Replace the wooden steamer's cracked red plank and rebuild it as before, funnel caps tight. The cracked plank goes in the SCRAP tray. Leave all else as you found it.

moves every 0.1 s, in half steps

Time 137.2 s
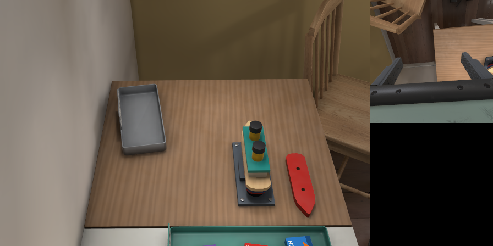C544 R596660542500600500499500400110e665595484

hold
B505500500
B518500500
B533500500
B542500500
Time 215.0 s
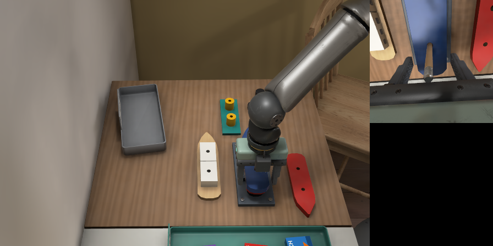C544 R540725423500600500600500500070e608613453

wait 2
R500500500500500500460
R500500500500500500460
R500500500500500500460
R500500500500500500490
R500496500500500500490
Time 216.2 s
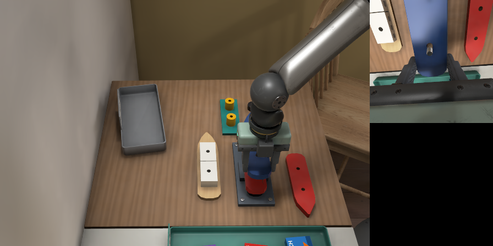C544 R540709423500600500600500500053e614607453

R503404505
R515428523
R525458545
R537492568
R546518583
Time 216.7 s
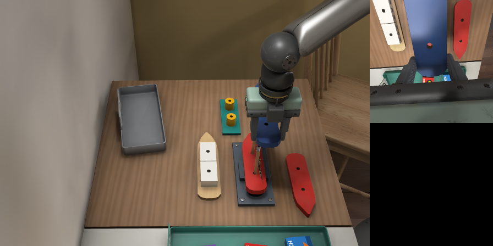C544 R545694432500600500600500500053e625599457

R549536588
R549548585
R545556580
R542562577
R539568572
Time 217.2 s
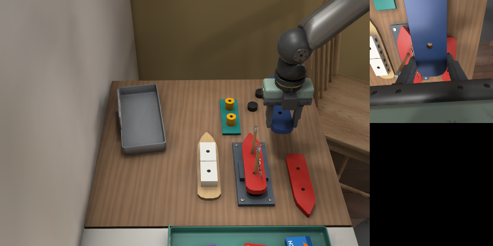C544 R558707455500600499600500500053e631596465

R538574566
R534582560
R529586550
R519582534
R510572519
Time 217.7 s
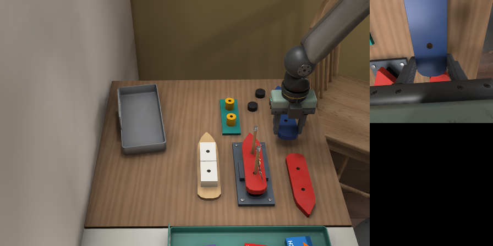C544 R567730470500600499600500500053e625602473

R504550508
R502528501
R501512498
hold
hold
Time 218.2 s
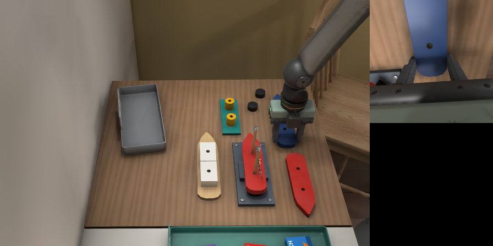C544 R567737470500600500600500500053e620605474

R500502500500500500513
hold
hold
hold
R500496500
R500478500
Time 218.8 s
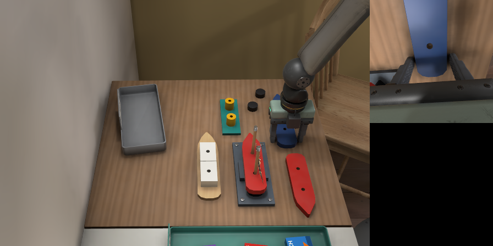C544 R567737470500600500600500500066e621605474

R500454500
R497426495
R492408485
R483404470
R473408457
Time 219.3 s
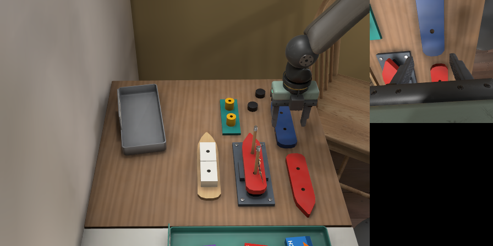C544 R565717467500600500600500500066e632597470

R468418442
R463430432
R458446423
R453458416
R450476411
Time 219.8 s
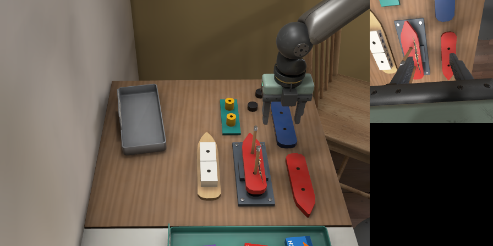C544 R554699448500600500600500500066e632595462

R450494411
R450518414
R455542420
R463570438
R475586458
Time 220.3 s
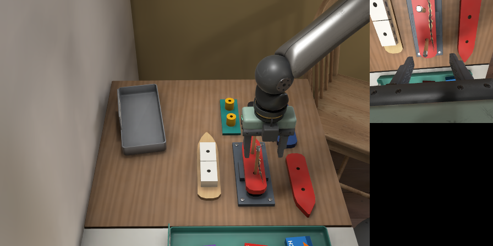C544 R542707426501600500600499500066e616606455

R488592480
R496588492
R500568500
R500546500
R500522500
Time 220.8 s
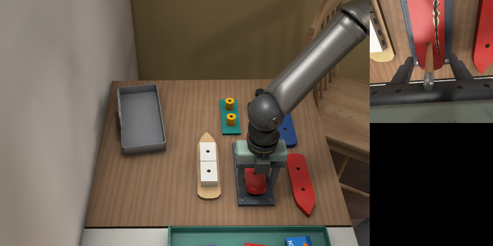C544 R540726423500600500600500500066e607615452

hold
hold
hold
R500500500500500500460
R500500500500500500460
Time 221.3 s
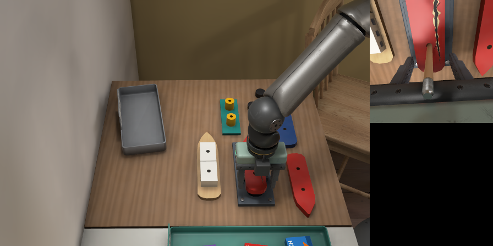C544 R540728423500600500600500500052e606615452

R500500500500500500460
R500500500500500500490
R500496500500500500490
R500476500500500500490
R500452500
R500426500
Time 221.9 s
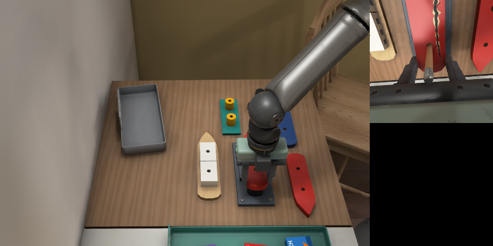C544 R540724423500600500600500500049e609613453

R500406500
R500396500
R500400500500500500500
R496418502
R488440508500500503500
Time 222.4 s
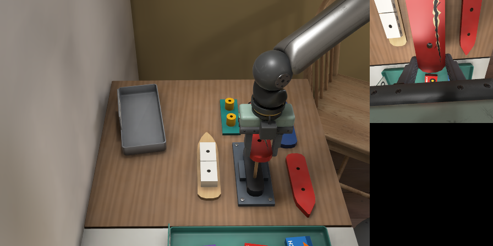C544 R540699423500600500600500500049e618604454

R462464523499500507500
R435482537500498513500
R416500550500498516500
R408510554500500518500e464534524
R407518555499500520500e461540525
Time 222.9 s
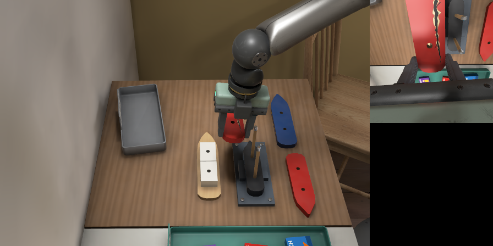C544 R522693433488599499599512501049e613609458

R407522555500498521500e461542522
R408526554500498521500
R408528554499500520500
R410532555500500518500
R412536552502498520500
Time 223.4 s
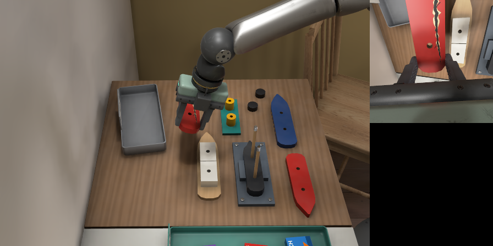C544 R497700448471596498596529502049e601623463

R412540552502498520500
R414542550500498518500
R415548549500500518500
R419552547500500518500
R427562541500500516500
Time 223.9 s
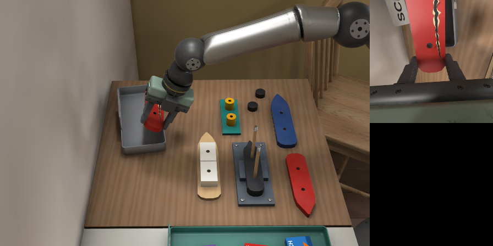C544 R474713462456590498590544503049e590645467

R438572534498500514500
R463574519499500510500
R486566507
R496546499
R498528499
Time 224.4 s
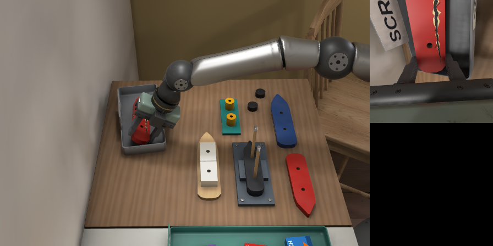C544 R466730467450587497587550503049e585665466

R500512500
hold
hold
hold
R501498498502500501510
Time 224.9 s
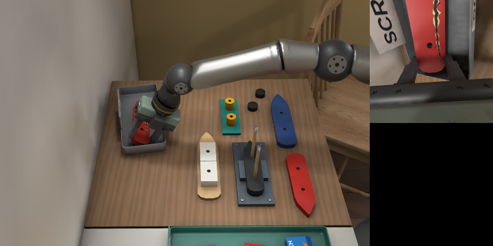C544 R466732467450586498586550503052e584666466

R500500500502500501509
R500500500
hold
R501488498
R500470500
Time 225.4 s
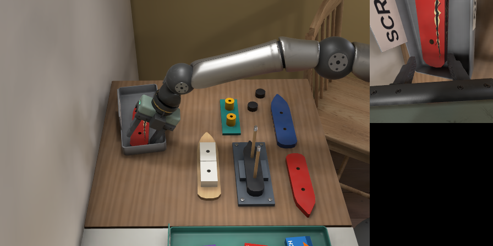C544 R466730467449586498586551503058e585664466

R514452499493510496500
R538442492482528493500
R563436490475548489500
R581440487469562487500
R591446485466570485500
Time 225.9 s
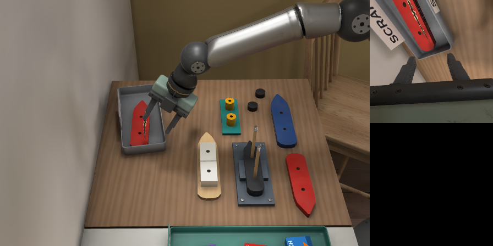C544 R481714465456590498582540460058e592640468

R597452484464576483500
R598456483467578483500
R599458481467580483500
R601462483470584483500
R604468482471586481500
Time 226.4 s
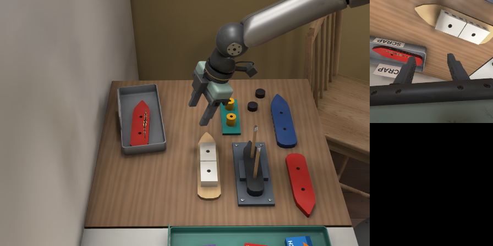C544 R508702460468595500531510405058e608614462

R605472481473588483500
R605476481476590482500
R606482479479590482500
R606490479481592482500
R608498481483592483500
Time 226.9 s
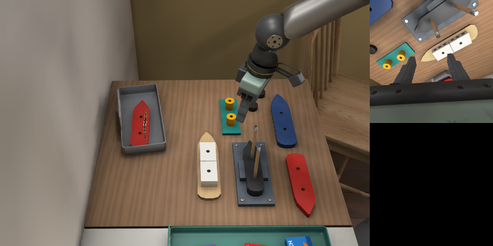C544 R537697455483599500448491415058e625598452

R608508481486592483500
R604522482490590484500
R598540483493586484500
R587558484494576485500
R571574487497564487500
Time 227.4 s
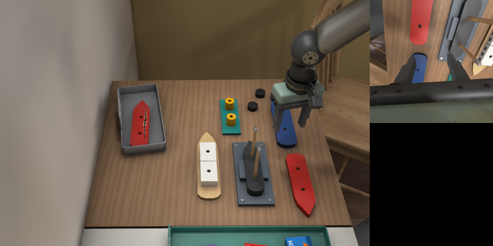C544 R563708451497600500402497479058e636593445

R553588490499548492500
R534596494500530494500
R518586497500516497500
R507566498
R503540500
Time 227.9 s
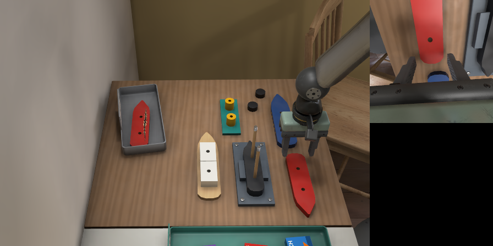C544 R570729449500600500400500499058e626599442

R499518502
hold
hold
hold
R501512498500500500506
R501526498
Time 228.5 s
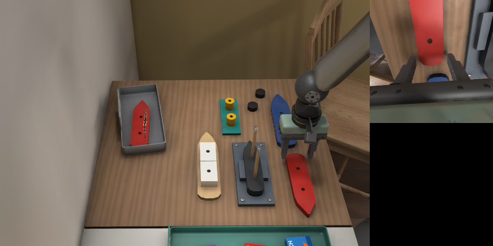C544 R570732449500600500400500499063e624600442

R500532500
R500526500
R500514500
hold
R500500500
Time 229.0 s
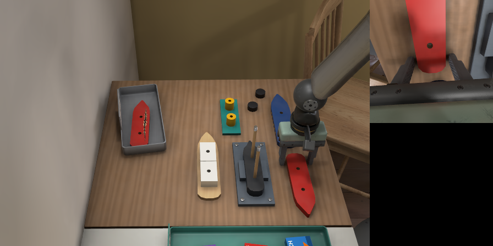C544 R570737449500600500400500499064e620603442

hold
R500500500500500500460
R500500500500500500460
R500500500500500500460
R500500500500500500490
R500496500500500500490
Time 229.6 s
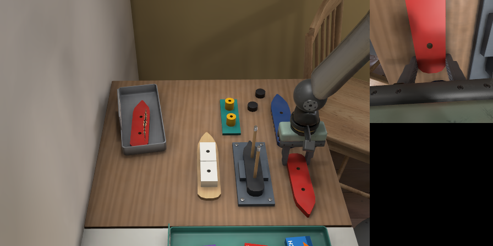C544 R570737449500600500400500499049e620603442

R497476497500494500490
R494454495500480500500
R484434484500450500500
R474426475500420497500
R468428473500406497500
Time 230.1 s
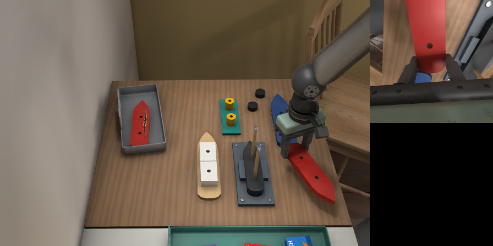C544 R566722445501600501411501455049e627598444

R466438472500402497500
R468444470500402497500
R468448470500402497500
R466450472500402497500
R466454472500402497500
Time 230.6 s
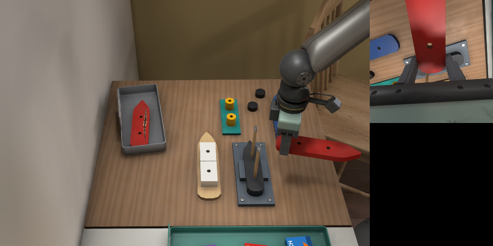C544 R557707437502600502484503401049e629596447

R468458470498402496500
R468460470498402496500
R468464470498402496500e482512519
R469466471498402496500
R468470473497402495500
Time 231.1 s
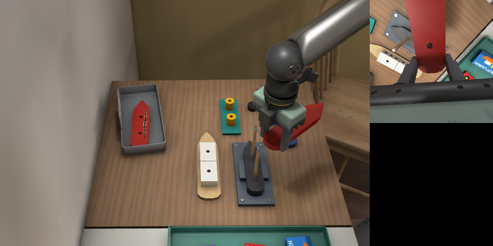C544 R548696430503600503571500429049e625599451

R468478470497404495500
R469490471497408497500
R472500474497414497500
R480516483498438496500
R488528490500464497500
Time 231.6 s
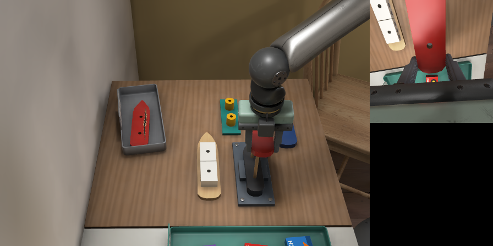C544 R541697423505600504600495495049e617605453

R495520493500484500500
R500506497
hold
hold
R500512500
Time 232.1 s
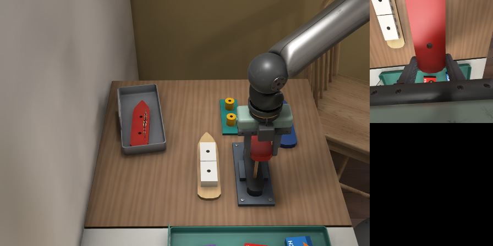C544 R540699423504600504600496499049e615606453

R500524503500498500500
R499526502
R500522500
R500522497
R500518500
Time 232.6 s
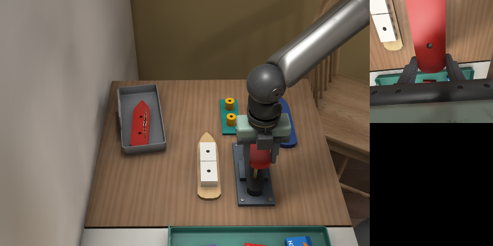C544 R540705423505600504600495500049e613608453

R499510502
hold
hold
hold
R500518500
R500538500497500503500
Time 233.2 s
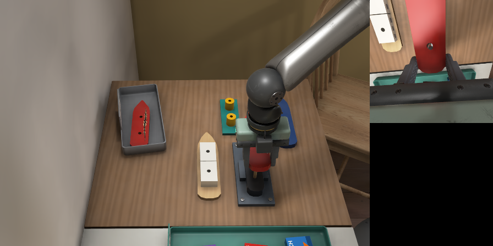C544 R540709423504600503600496500049e612609453

R500556500495500506500
R502566501494500508500
R502570501496500505500
R500564500
R500548500
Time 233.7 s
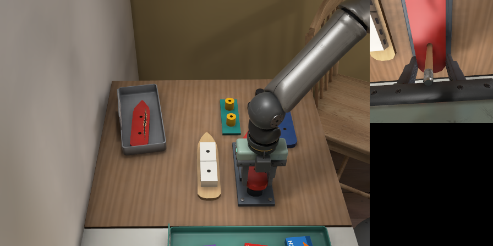C544 R540726423500600500600500500049e607614454

R500528500
R502510501
hold
R500502500
hold
R500502500500500500513
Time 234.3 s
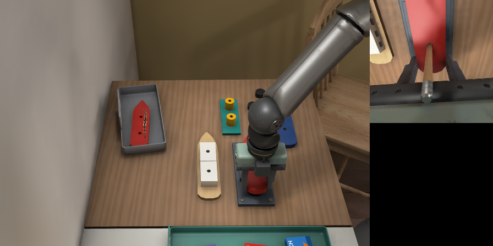C544 R540729423500600500600500500049e606616454

hold
hold
hold
R500496500
R500476500
R500450500
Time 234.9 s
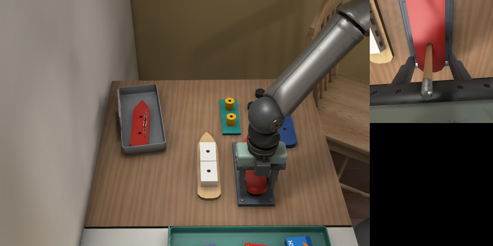C544 R540727423500600500600500500062e607615454

R502420504
R505402509
R515400526
R527412546
R539434569
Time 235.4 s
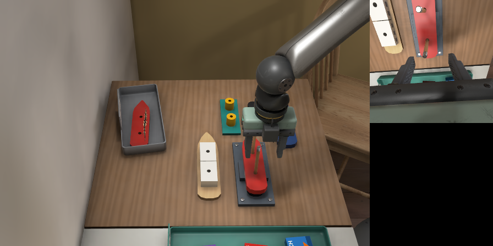C544 R543705427500600500600500500062e619603458

R547460584
R551488592
R552512593
R550534589
R549550585
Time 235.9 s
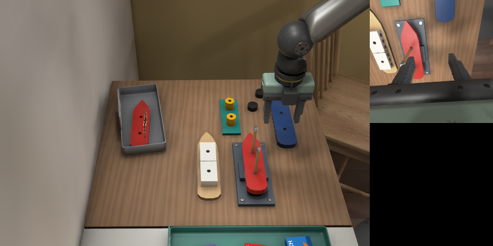C544 R557701453500600500600500500062e634595466

R541564576
R536576566
R529590553
R520594538
R512578520
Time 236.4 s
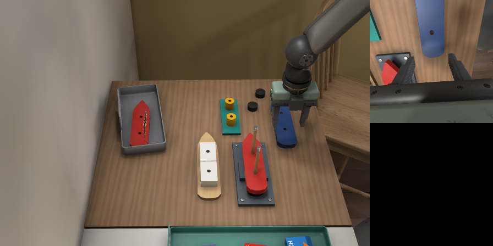C544 R566723470500600499600500500062e629599474

R505556507
R502530501
hold
hold
hold
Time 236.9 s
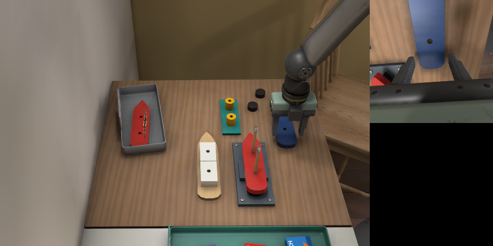C544 R567731470500600500600500500062e625603475

R500514500500500500506
R500526500500502500500
R500530500
R500526500
R500514500
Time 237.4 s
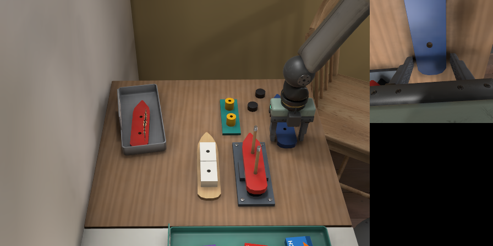C544 R567737470500600500600500499068e621605476

R500504500
hold
hold
R500500500500500500460
R500500500500500500460
